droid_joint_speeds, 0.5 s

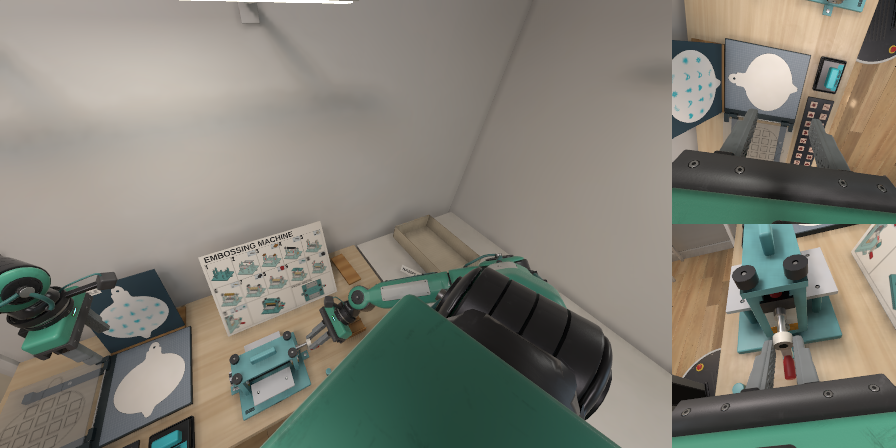R joints -2 58 -43 105 107 -30 98, 395 -224 81, 25 78 -57, 95 -31 -1, 21. L joints 101 33 -115 96 -82 70 -48, 608 157 333, 0 0 -100, -95 31 0, 59. Torso joints 865. Base. Camera 117 -59 843, 54 -52 -66, -69 -73 0

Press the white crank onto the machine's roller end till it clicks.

[0.03, -0.02, -0.03, 0.01, -0.05, 0.01, 0.06, 1.00, 0.00, 0.00, 0.00, 0.00, 0.00, 0.00, 0.00, 0.46, 0.000, 0.000, 0.000, 0.000]
